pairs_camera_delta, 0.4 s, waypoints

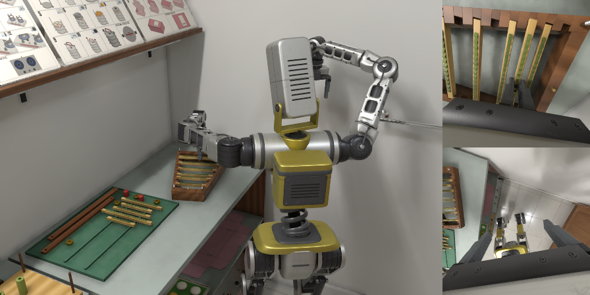R 375 -215 1702, 1 91 42, 100 -4 6, 110. L -103 44 2021, 1 91 42, 14 -42 90, 11. Base. Camera 960, -1 -91 -42

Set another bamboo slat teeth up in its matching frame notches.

L: position x=+0 y=+4 z=+2 grip=-11
